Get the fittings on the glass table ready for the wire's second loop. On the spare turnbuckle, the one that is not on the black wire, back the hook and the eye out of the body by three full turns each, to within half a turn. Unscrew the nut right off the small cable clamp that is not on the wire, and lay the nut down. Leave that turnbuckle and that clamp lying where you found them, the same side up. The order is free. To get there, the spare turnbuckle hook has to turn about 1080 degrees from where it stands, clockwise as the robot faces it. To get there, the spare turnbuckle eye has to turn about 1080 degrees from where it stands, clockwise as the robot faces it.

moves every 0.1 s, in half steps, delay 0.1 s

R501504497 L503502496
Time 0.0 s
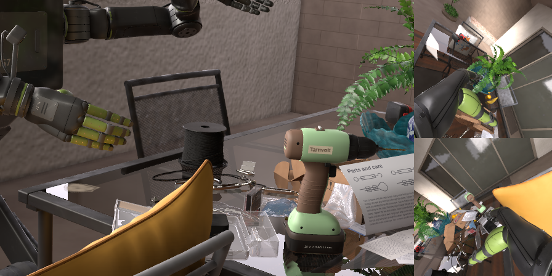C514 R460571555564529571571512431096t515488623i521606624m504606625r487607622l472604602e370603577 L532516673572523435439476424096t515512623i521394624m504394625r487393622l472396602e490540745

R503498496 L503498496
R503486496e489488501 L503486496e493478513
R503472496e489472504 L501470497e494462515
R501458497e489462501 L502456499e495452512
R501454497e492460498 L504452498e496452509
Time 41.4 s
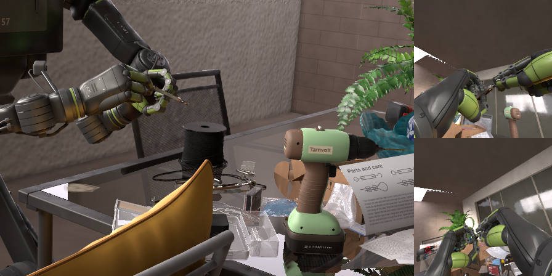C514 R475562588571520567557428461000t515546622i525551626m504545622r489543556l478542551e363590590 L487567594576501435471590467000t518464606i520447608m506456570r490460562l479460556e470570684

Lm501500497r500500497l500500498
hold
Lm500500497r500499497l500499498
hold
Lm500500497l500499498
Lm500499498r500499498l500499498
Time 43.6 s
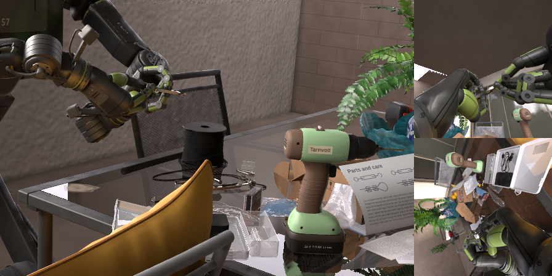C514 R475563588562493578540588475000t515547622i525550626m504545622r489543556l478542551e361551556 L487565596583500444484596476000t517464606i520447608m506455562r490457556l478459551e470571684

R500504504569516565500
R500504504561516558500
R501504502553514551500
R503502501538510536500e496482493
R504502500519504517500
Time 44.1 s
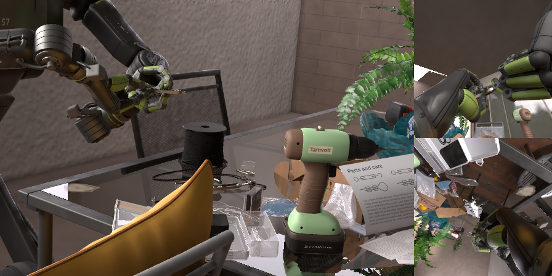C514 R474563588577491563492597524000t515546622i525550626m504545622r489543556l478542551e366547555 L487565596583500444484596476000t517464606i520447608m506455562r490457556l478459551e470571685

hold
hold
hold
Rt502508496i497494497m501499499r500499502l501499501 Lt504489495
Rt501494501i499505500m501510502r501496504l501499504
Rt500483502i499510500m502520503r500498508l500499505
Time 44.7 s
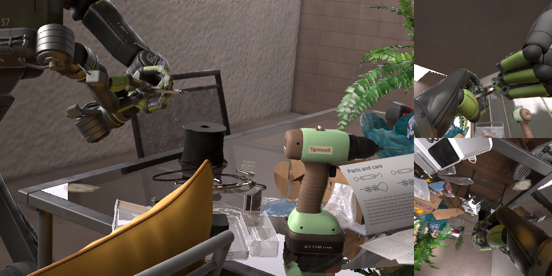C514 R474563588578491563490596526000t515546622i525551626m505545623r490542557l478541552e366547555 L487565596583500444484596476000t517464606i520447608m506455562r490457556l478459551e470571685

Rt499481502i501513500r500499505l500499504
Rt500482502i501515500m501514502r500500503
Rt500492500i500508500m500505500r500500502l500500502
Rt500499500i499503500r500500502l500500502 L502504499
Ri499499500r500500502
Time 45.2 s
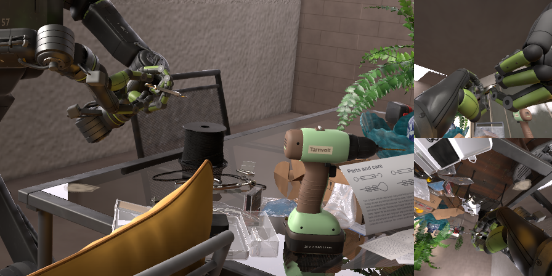C514 R474563588577491563490596526027t515525624i525567625m506566625r490540564l478540557e366547555 L487565596583500444484596476000t518464606i520447608m506455562r490457556l478459551e470571685

R503502496t500502500r500500502
R498502492l501500501
R492500486495498496500
R489498483487496489500l501499501
R490500482467490468500
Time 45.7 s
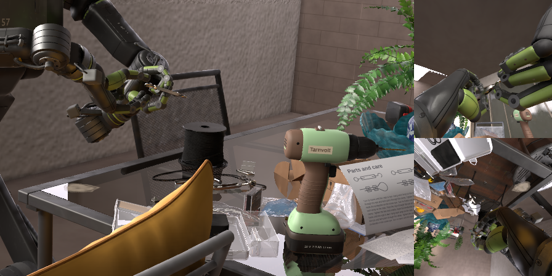C514 R472563586576491564494598521024t515527624i524566625m506566625r490540566l479540559e364547554 L487565596583500444484596476000t518464606i520447608m506455562r490457556l478459551e470571685

R495500482444484446500
R499500485429480432500
R502498487421480427500
R504498491420480425500e452518503
R505496493420478425500e458524507
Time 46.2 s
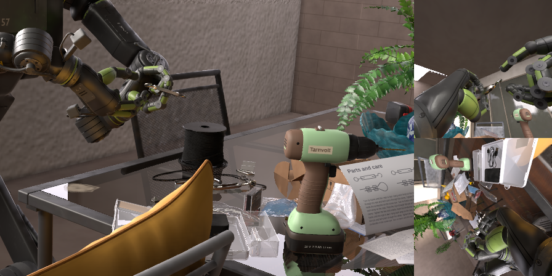C514 R470562583558497582553577465024t515527624i524566625m506566625r490540566l479539559e355552555 L487565596583500444484596476000t518464606i520447608m506455562r490457556l478459551e470571685

R506498494422480428500e466534514
R504498495427480433500
R505498497431480435500
R505500497431482435500
R504498500429482432500e506576553
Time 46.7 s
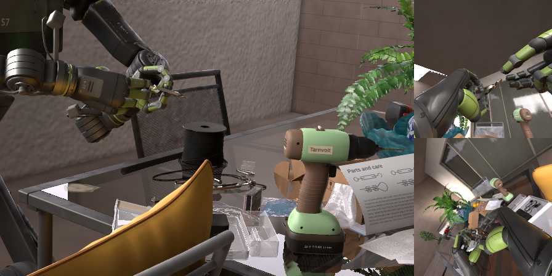C514 R470561583547522586588498453024t515527624i524566625m506566625r490540566l479539559e355566563 L487565596583500444484596476000t518464606i520447608m506455562r490457556l478459551e470571685

R503496501425480429500e530590577
R502500499425480429500e540572574
R502504499425480429500
R501502502430482434500
R501500502444486448500
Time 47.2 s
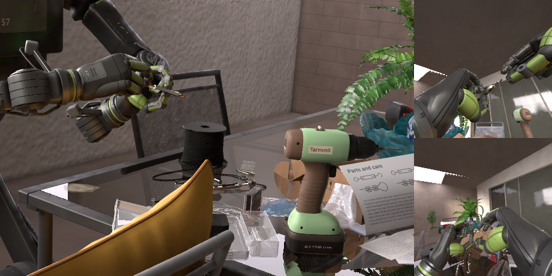C514 R470561583554544572565424497024t515527624i524566625m506566625r490540566l479539559e368581578 L487565596583500444484596476000t518464606i520447608m506455562r490457556l478459551e470571685

R502502499460490465500
R504504500481494483500
R506504499495498496500
hold
R504504498
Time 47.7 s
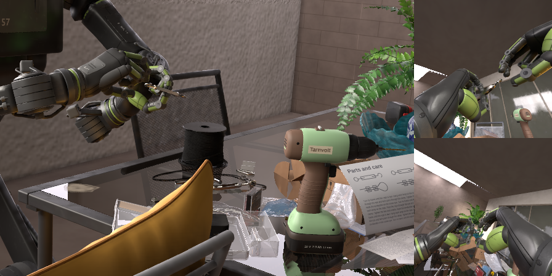C514 R470560583559547566552416514024t515527624i524566625m506566625r490540566l479539559e372580579 L487565596583500444484596476000t518464606i520447608m506455562r490457556l478459551e470571685

R504502498495498496500
R505502497481494481500
R507500496468492470500
R508500498461490466500
R511500499465490469500
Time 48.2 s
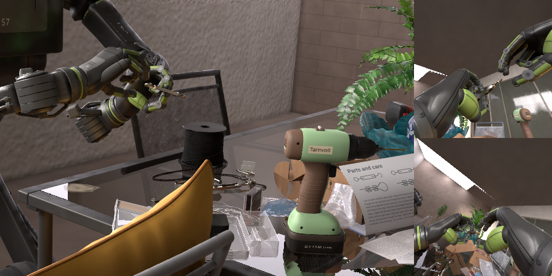C514 R470560583564548560534412534024t515527624i524566625m506566625r490540566l479539559e376578579 L487565596583500444484596476000t518464606i520447608m506455562r490457556l478459551e470571685

R515504506481494481500
R520506512
R520508512
R516508509
R515508508
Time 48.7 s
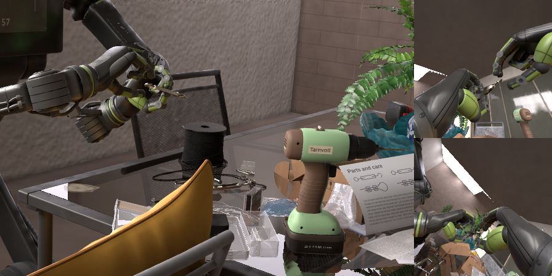C514 R474560585567547558525413543024t515527624i524566625m506566625r490540566l479539559e380577580 L487565596583500444484596476000t518464606i520447608m506455562r490457556l478459551e470571685

R512506505
hold
R506504499
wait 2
Rt500502500i500498500m500498500
R504504498t500505500i500495500m500495500
Ri500495500
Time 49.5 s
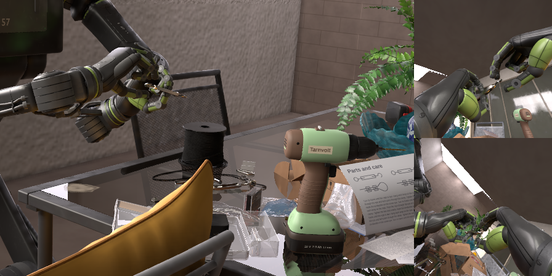C514 R475561587567547558525413543022t515528624i524565625m506565625r490540566l479539559e380578581 L487565596583500444484596476000t518464606i520447608m506455562r490457556l478459551e470571685

Rt500504500i500495500m500495500
Rt500504500i500495500m500495500
Rt500504500i500495500m500495500
Rt500504500i500494500m500495500
Rt500504500i500494500m500495500
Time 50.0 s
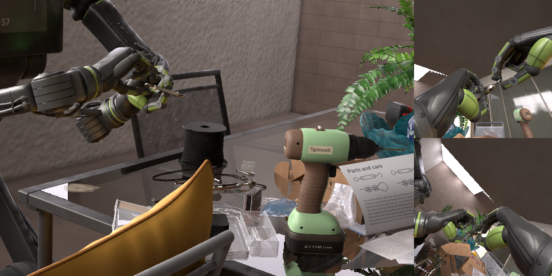C514 R475561587567547558525413543008t515535624i524557626m506557625r490540566l479539559e380578581 L487565596583500444484596476000t518464606i520447608m506455562r490457556l478459551e470571685

Rt500504500i500494500m500495500
Rt500504500m500495500
Rt500502499i499498499m500499499
Rt500506497i499497498m500498498r500500498l500500499
Rt501511496i498495498m500497497r500500497l500500497
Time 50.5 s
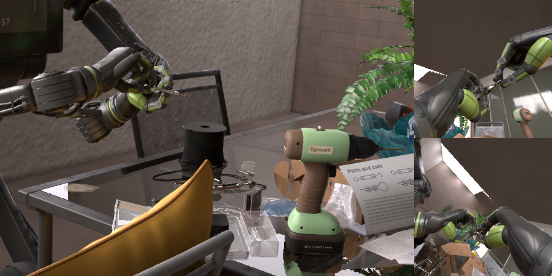C514 R475561587567547558525413543001t515537625i524552626m506553626r490540566l479539559e380578581 L487565596583500444484596476000t518464606i520447608m506455562r490457556l478459551e470571685

hold
Rt501507498i499495498r500500497l501500497
Ri499494498r500500497l501501498
Rt501503500m500500501l501501498
Rt501500500i499496499r500500497l500500498
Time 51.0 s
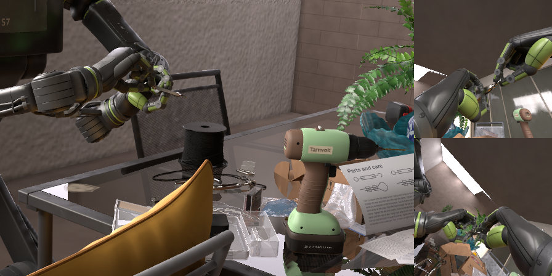C514 R475561587567547558525413543000t515541623i524551626m506551623r490540562l479540555e380578581 L487565596583500444484596476000t519464606i520447608m506455562r490457556l478459551e470571685

Ri499497499r500501498l500500498
Rt501502499l500501499
Rt501504499
R505504497507502508500t502505498i499496498m500499499r500501499l500501499
R505504497519506519500r500501498
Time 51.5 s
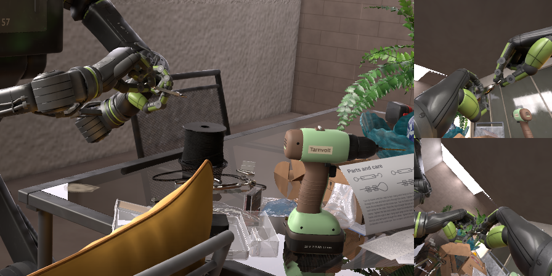C514 R475561587566548558527413541000t515540623i524551626m506550624r490541559l479541553e380578581 L487565596583500444484596476000t519464606i520447608m506455562r490457556l478459551e470571685

R506504494538510536500t501503500e461518499
R508504493557516555500t501502500i499497499m500500501r499501500e449518494
R507504492571520568500t501503499i499496499l500500501e441518491
R505506493578522572500t502505499m500499500e434512484
R506506494577522570500t502506498i498495498m500498499r500500499l500500499e432498471
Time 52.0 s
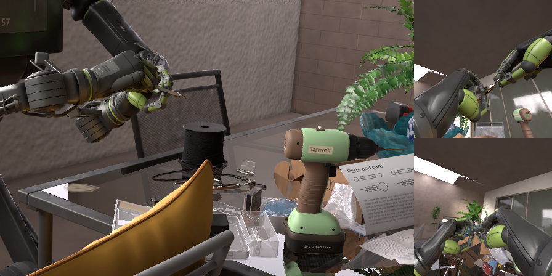C514 R475561586551543574572432489000t515540624i524551626m506550625r490542559l478541553e371580579 L487565596583500444484596476000t519464606i520447608m506455562r490457556l478459551e470571685

R506508494573522567500t502507498i498494498r500501498e434480458
R506508494569520565500t502508497m499497498e439468451
R504508495568518563500t502508497
R503508496568518563500t502509497i498493497m500497498r500500499l500501499
R503508496567520564500
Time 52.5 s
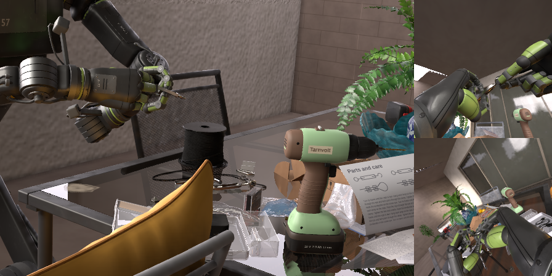C514 R475561586547519586587506451000t514542623i524550626m506549623r490543557l478541551e361572568 L487565596583500444484596476000t519464606i520447608m506455562r490457556l478459551e470571685

R503508496568520566500
R501508497571520568500
R502508499576522573500
R500508500580522575500 Lt500489494i502511493
R500508500581522577500
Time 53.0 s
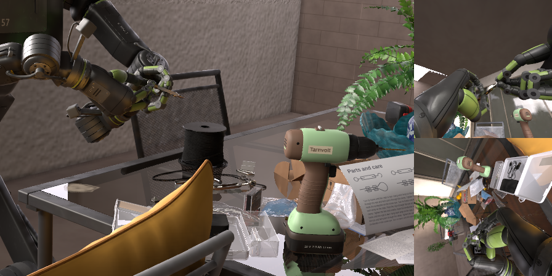C514 R475562586560495580547583470000t515542623i524550625m506549623r490543556l478542551e362562561 L487565596583500444484596476000t519464606i519447608m506455562r490457556l478459551e470571684

R500506500579522573500
R501504502575520571500e509474488
R501502502560516556500
R502500499539510538500
R502502499522504520500
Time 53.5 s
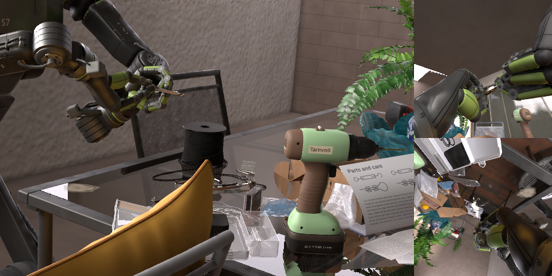C514 R474562587577491564493597522000t515541623i524550625m506549623r490543556l478542551e368557560 L487565596583500444484596476000t518464606i519447608m506455562r490457556l478459551e470571684

R504502498508502507500
hold
Rt503507498m499498500
Rt502504499i498495498m500499500
Rt501502499i499498499
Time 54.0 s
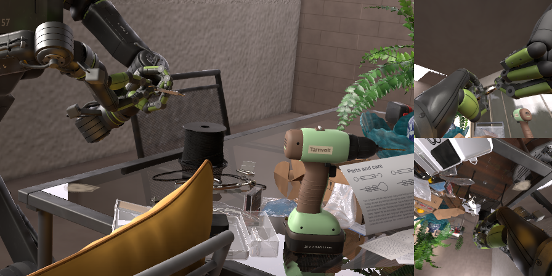C514 R474562587578491563490596526000t515541624i524550625m506549624r490543556l478542551e369557560 L487565596583500444484596476000t518464606i519447608m506455562r490457556l478459551e470571684

Rt500500499i500501500m500501500
Rt500498500i500502500m500503500
Rt500496500i500505500m500505500
Rt500487501i501517501m501513501r500498502l500499501
Rt500486500i499513498m500515501r500499504l501498505
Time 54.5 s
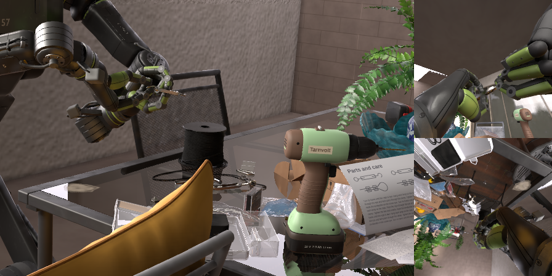C514 R474562586578491563490596526005t515536624i525557626m506554624r490542556l478542551e368557560 L487565596583500444484596476000t518464606i519447608m506455562r490457556l478459551e470571685

Rt500492500i499510499m500515501l501497505
Ri499502500m500507501r500499507l501498505
Rm500501501r500499505l500500503
Rr500499505l500500503
R504502498r500500502
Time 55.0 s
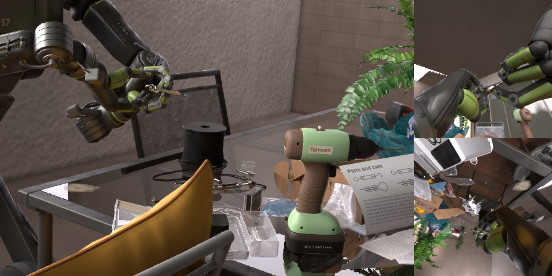C514 R474562586578491563490596526024t515527624i524567626m507567625r490540565l478539558e368557560 L487565596583500444484596476000t518464606i519447608m506455562r490457556l478459551e470571685

R500502496
R493500488496498497500l501500501
R488500482491496491500
R489500481471492472500
R495500482447486449500
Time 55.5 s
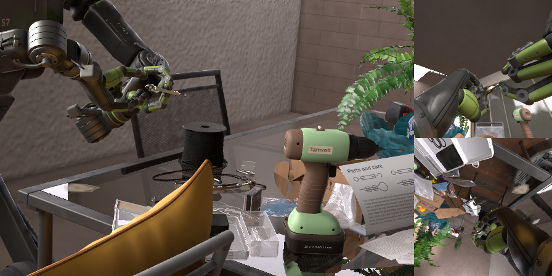C514 R471561584574490566499599516024t515527624i524566626m507566625r490540566l479539559e365557559 L487565596583500444484596476000t518464606i519447608m506455562r490457556l478459551e470571685

R500500484430482434500
R502498487422480428500
R504498491421478427500
R505498493420478425500e457524510
R506498494421478427500
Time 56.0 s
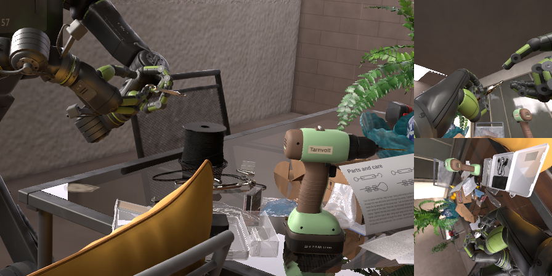C514 R470560581555500584563566459024t515527624i524566626m507566625r490540566l479539559e357564561 L487565596583500444484596476000t518464606i519447608m506455562r490457556l478459551e470571685

R504496495423480430500
R504496495427482433500e488550536
R504498498430482434500e508568557
R504500498430480434500e525572571
R504500498429480432500e540562574
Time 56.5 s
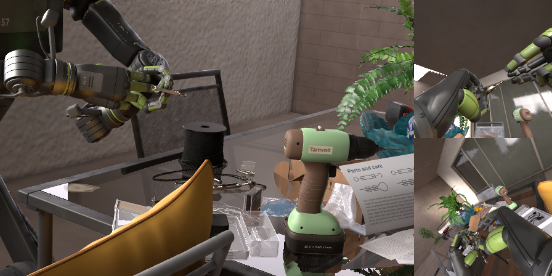C514 R470559581547526584588482457024t515527624i524566626m507566625r490540566l479539559e362578574 L487565596583500444484596476000t518464606i519447608m506455562r490457556l478459551e470571685

R503500501426480431500
R501502502426480431500
R501500502430482434500
R503502501441484446500
R503502501458488461500
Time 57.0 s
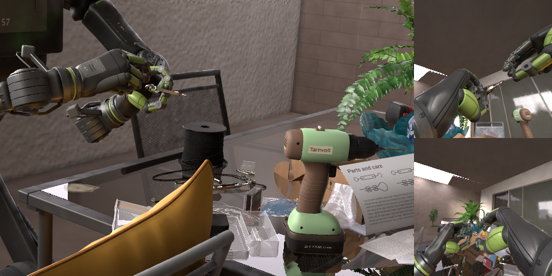C514 R470559581556546569560420504024t515527624i524566626m507566625r490540566l479539559e374582582 L487565596583500444484596476000t518464606i519447608m506455562r490457556l478459551e470571685

R504502500477494478500
hold
R504504498
hold
hold
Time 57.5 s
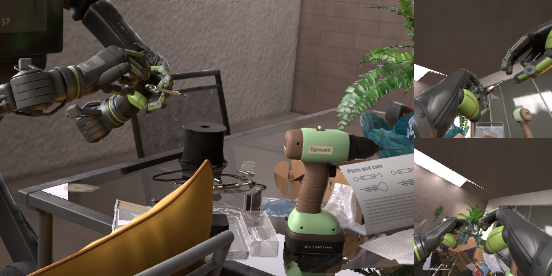C514 R470559581559547566552415514024t515527624i524566626m507566625r490540566l479539559e375581582 L487565596583500444484596476000t518464606i519447608m506455562r490457556l478459551e470571685

hold
R507504501481494483500
R508506502459488463500
R508508502453488455500
R509510504456488460500
R514510508473492476500
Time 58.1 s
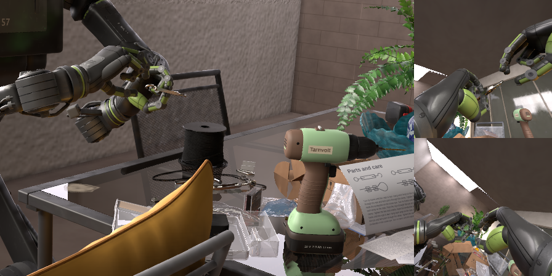C514 R470560582566547558527413541024t515527624i524566626m507566625r490540566l479539559e381578582 L487565596583500444484596476000t518464606i519447608m506455562r490457556l478459551e470571685

R520508512
R520510512497500499500
R519508510
R515506508
R512504505
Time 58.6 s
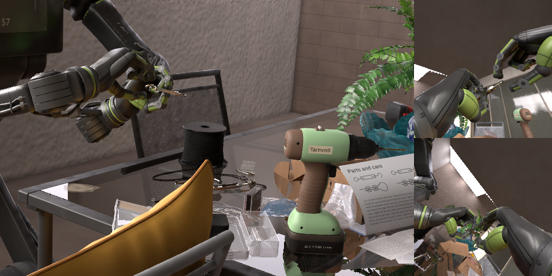C514 R474561585568547555519415549024t515527624i524566626m507566625r490540566l479539559e384578583 L487565596583500444484596476000t518464606i519447608m506455562r490457556l478459551e470571685

R510504501
hold
hold
hold
R504504498t500503501i500494500m500495500
hold
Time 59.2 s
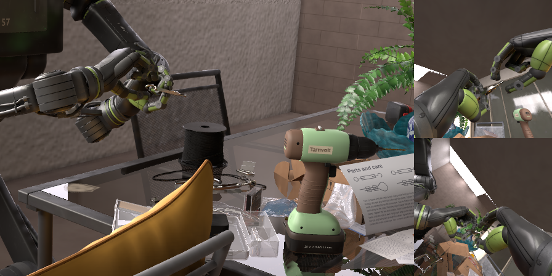C514 R475561586569547555519415549023t515528624i524565626m507565626r490540566l479539559e384578584 L487565596583500444484596476000t518464606i519447608m506455562r490457556l478459551e470571685

Rt500504501i500493500m500494500
Rt500506500i500493500m500494500
Rt500506500i500493500m500494500
Rt500506499i500493499m500494499
Rt500506499i500494499m500494499 Lt500489494i503512492
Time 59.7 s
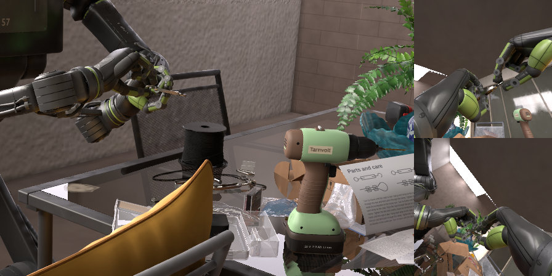C514 R475561586569547555519415549005t515535625i524554626m507556626r490540566l479539559e384578584 L487565596583500444484596476000t518464606i519447608m506455562r490457556l478459551e470571685

Rt500506500m500499500
Rt500502499i499499499m500499499
Rt501506498i498497499m499497499r500500499l500500499
Rt501509496i498495498m499495497r500500497l500500497
Rl501500497
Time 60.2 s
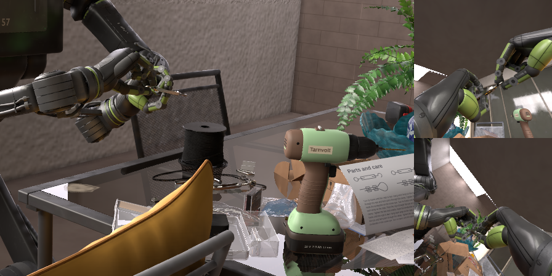C514 R475561586569547555519415549000t515539624i523552625m506553625r490540565l479539558e384578584 L487565596583500444484596476000t518464606i519447608m506455562r490457556l478459551e470571685

Rt500509497i499494498m500496498r500500497
Rt501506498r500500497l501501498
Rt501502500i499496499m500500501l500500498
Rt501500500i499497499m500501501r500500497l500500498
Rr500501498l500501498
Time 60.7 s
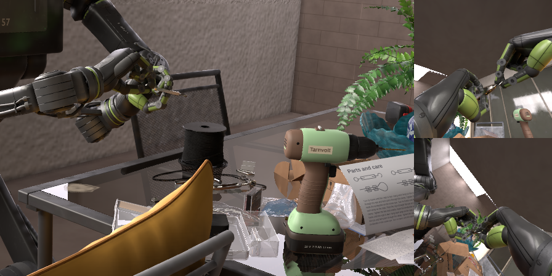C514 R475561586569547555519415549000t514540624i524551625m506551624r490540560l479539555e384578584 L487565596583500444484596476000t518464606i519447608m506455562r490457556l478459551e470571685

Rt501503499
Rr500502499
hold
R505504497506500506500
R505504497517504514500
R506504494532510530500
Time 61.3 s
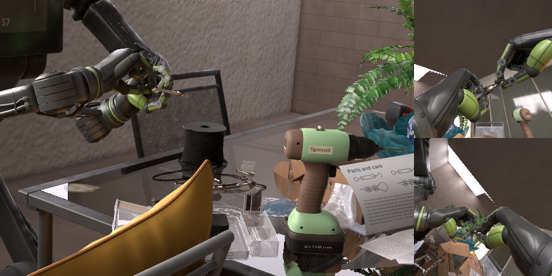C514 R475561586567548557524413544000t514540624i523551625m506551624r490542559l479541553e384578584 L487565596583500444484596476000t518464606i519447608m506455562r490457556l478459551e470571685

R508504493551514547500
R508504493564518559500
R506506494570520566500t502504499i499496498m500499500
R506506494573520567500t502505499i499495498
R505506493573520567500t502506498m500498499r499500499l500500499
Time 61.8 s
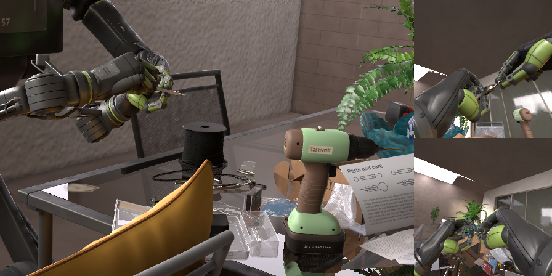C514 R475562586552542574572432488000t514540624i524551625m506551624r490542559l479541553e376583585 L487565596583500444484596476000t518464606i519447608m506455562r490457556l478459551e470571685

R506508494573520567500t502507498i499495498r499501498
R506508494570520566500t502508498i498494498m500498499l500501498
R504508495570520566500m500498499r500501498
R503508496573520567500i498493498
R503510496573520567500i498492497m500498499
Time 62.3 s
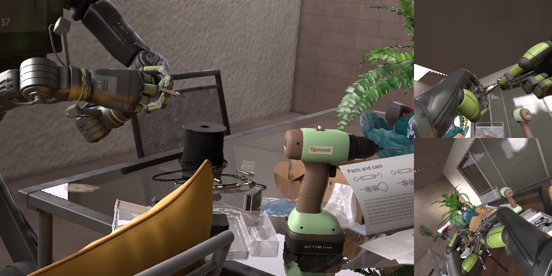C514 R476562586547518586587508451000t514541624i523551626m506550623r490543556l478542551e368581579 L487565596583500444484596476000t518464606i519447608m506455562r490457556l478459551e470571684

R501510497572520570500t503508497m500497499
R502508499574520569500
R502508499574520569500
R500506500572520570500
R500506500572520570500
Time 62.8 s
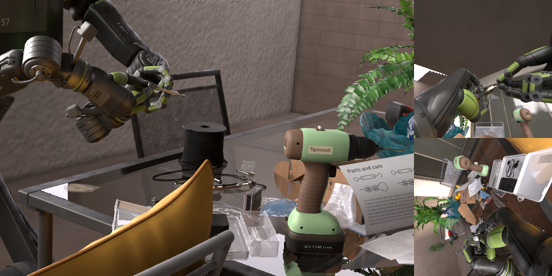C514 R475563586560495580546584470000t515541624i524550625m506549623r490543556l478542551e369576573 L487565596583500444484596476000t518464606i519447608m506455562r490457556l478459551e470571684

R500506500571520568500
R501504502570520566500
R501502502560516556500
R503502501544510540500
R502502499526506522500
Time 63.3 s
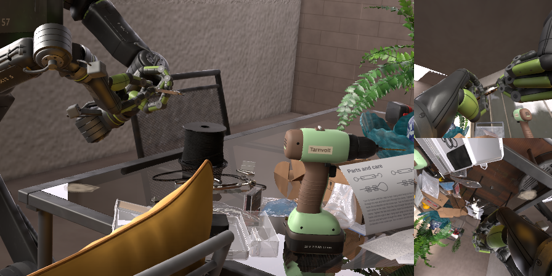C514 R475563586576491564494598521000t515541624i524550625m506549623r490543556l478542551e376571572 L487565596583500444484596476000t517464606i519447608m506455562r490457556l478459551e470571684

R504502498510502510500t502507498i498493498m500499500
Rt502506498i498494498
hold
hold
Rt502505499i499495498m499500500
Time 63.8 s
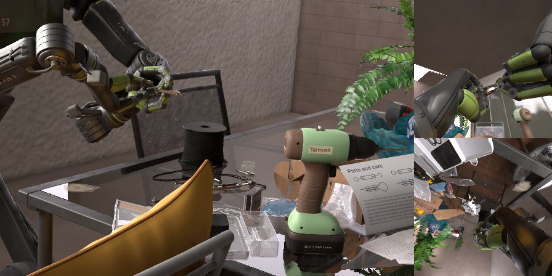C514 R475563586577492563490596526000t515540624i523550626m506548624r490543556l478542551e376571572 L487565596583500444484596476000t517464606i519447608m506455562r490457556l478459551e470571684

Rt501502499i500498499m500501500
R504502498t500499500i500501500
Rt500497500i500503500m501503500
Rt500495500i500505500m500505500
Rt500486500i499517499m500515501r500498504l500500502
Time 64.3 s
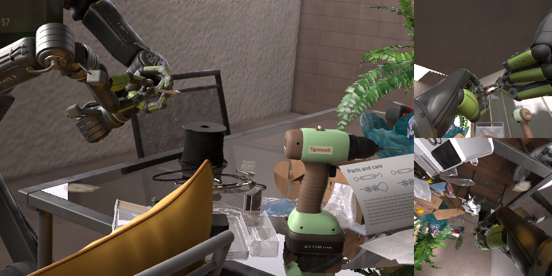C514 R475563586577491563490596526000t514537624i524554626m506551623r490543556l478542551e376571572 L487565596583500444484596476000t517464606i519447608m506455562r490457556l478459551e470571685

Rt500490500i500517499m500518501r500499503l500499503
Ri499511499m500518501r500497504l501497504
Ri500502500m500506501r500499505l501498505
Rm500499501l500500503
Ri500498501r500500504l500500503
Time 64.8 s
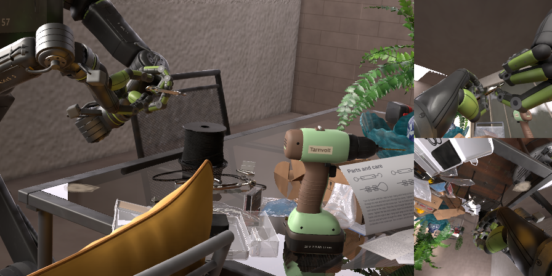C514 R475563586577492563490596526026t515527624i523568625m506569625r490540563l479539557e376571572 L487565596583500444484596476000t517464606i519447608m506455562r490457556l478459551e470571685

R503504496
R499502494i500499500m500499500r500500502l501499502
R493500488495500496500
R488498482489498488500
R489498481467490468500
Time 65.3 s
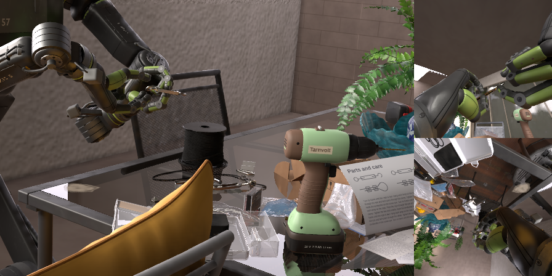C514 R473562584576491564494597522024t515527624i523566625m506567625r490540566l479539559e374571571 L487565596583500444484596476000t517464606i519447608m506455562r490457556l478459551e470571685

R495498482443484445500
R500500487429480432500
R502500487421478427500
R504498491420478425500
R505498493420480425500
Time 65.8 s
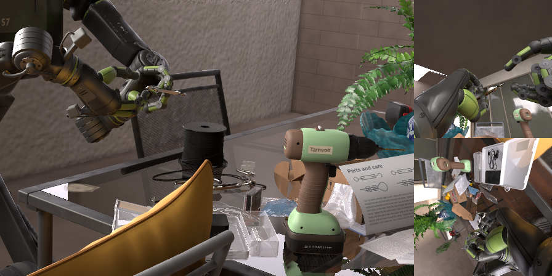C514 R471561581557497582554577466024t515527624i523566625m506566625r490540566l479539559e366576573 L487565596583500444484596476000t517464606i519447608m506455562r490457556l478459551e470571685

R506496494421480427500
R504498495422480428500
R503498496425480429500
R504498498426480431500
R504498500426480431500
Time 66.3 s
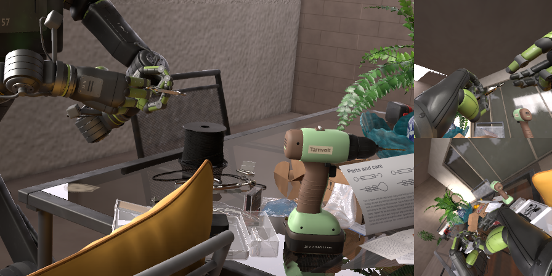C514 R470560580547523585588493454024t515527624i523566625m506566625r490540566l479539559e365582579 L487565596583500444484596476000t517464606i519447608m506455562r490457556l478459551e470571685

R503498501426480431500
R503500501426480431500
R503500501426480431500
R503500501432482437500
R501502502448486451500
